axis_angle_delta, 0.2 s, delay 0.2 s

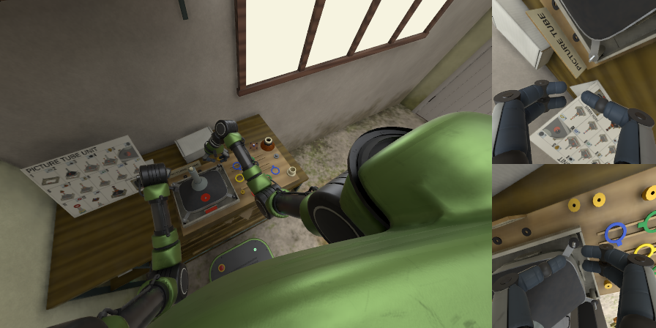R 580 -98 910, 0 0 -100, -20 -98 0, 20, tips 0 -19 129, 12 18 131, -12 18 131. L 571 165 949, 66 -8 -74, -53 66 -54, 19, tips 0 18 130, 12 -18 131, -12 -17 130. Base. Camera 96 -30 1640, 47 -23 -85, -43 -90 0

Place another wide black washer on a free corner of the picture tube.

right position: 0.0 0.0 0.0; thumb: 0.0 0.1 0.0; index: 0.0 0.0 0.0; middle: 0.0 0.0 0.0
left position: 1.6 -1.2 -0.9; rotation: -0.71 0.00 0.71 28.3; gripper: 1.9; thumb: 0.0 0.0 0.0; index: 0.0 0.0 0.0; middle: 0.0 0.0 0.0
base: 0.0 0.0 0.0
